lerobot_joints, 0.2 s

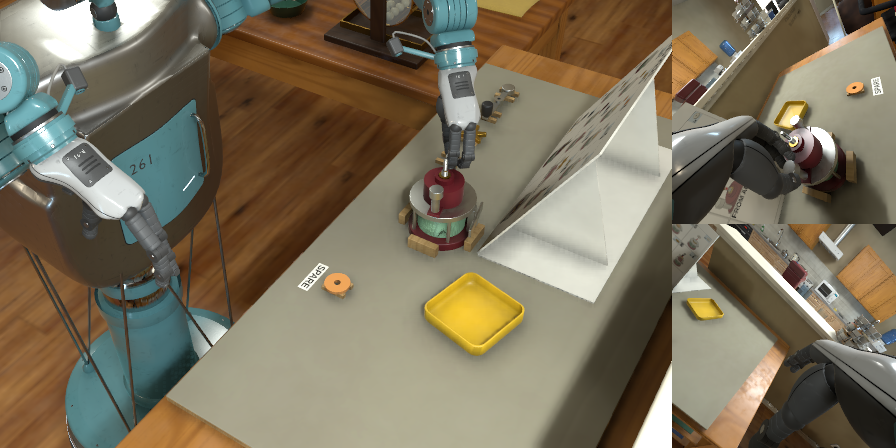R joints 141 69 -82 118 -85 98 -130, 433 -305 316, 0 0 -100, 100 0 0, 96, tips 15 -12 123, 21 106 124, 4 106 125. L joints 125 58 -110 101 105 -51 -4, 560 238 133, 0 0 -100, -72 69 0, 17, tips 15 -30 124, 24 -62 126, 7 -62 125. Torso joints 221. Base. Camera 993 -702 944, -42 60 -68, 83 55 -3
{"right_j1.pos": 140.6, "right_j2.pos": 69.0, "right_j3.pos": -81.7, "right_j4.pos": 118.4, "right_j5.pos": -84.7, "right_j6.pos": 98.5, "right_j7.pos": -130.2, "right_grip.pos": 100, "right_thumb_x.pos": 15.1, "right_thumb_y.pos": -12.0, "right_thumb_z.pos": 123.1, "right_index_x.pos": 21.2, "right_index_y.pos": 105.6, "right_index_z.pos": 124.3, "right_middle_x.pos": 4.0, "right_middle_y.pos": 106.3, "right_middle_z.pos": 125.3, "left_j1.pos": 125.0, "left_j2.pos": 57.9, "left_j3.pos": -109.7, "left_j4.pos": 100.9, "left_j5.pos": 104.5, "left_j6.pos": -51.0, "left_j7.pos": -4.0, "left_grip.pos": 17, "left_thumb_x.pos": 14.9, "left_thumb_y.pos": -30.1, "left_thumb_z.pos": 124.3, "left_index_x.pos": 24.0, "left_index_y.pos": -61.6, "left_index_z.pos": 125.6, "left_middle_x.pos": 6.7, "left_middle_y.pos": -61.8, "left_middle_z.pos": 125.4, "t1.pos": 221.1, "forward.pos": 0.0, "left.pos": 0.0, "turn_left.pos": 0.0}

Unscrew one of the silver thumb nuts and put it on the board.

{"right_j1.pos": 140.6, "right_j2.pos": 69.0, "right_j3.pos": -81.7, "right_j4.pos": 118.4, "right_j5.pos": -84.7, "right_j6.pos": 98.5, "right_j7.pos": -130.2, "right_grip.pos": 100, "right_thumb_x.pos": 15.0, "right_thumb_y.pos": -12.0, "right_thumb_z.pos": 123.1, "right_index_x.pos": 21.2, "right_index_y.pos": 105.6, "right_index_z.pos": 124.3, "right_middle_x.pos": 4.0, "right_middle_y.pos": 106.3, "right_middle_z.pos": 125.3, "left_j1.pos": 129.4, "left_j2.pos": 57.8, "left_j3.pos": -113.9, "left_j4.pos": 107.9, "left_j5.pos": 88.2, "left_j6.pos": -51.2, "left_j7.pos": 26.3, "left_grip.pos": 0, "left_thumb_x.pos": 16.9, "left_thumb_y.pos": -50.1, "left_thumb_z.pos": 117.3, "left_index_x.pos": 22.0, "left_index_y.pos": -52.5, "left_index_z.pos": 122.6, "left_middle_x.pos": 5.7, "left_middle_y.pos": -52.8, "left_middle_z.pos": 121.4, "t1.pos": 221.1, "forward.pos": -0.1, "left.pos": 0.2, "turn_left.pos": 0.0}
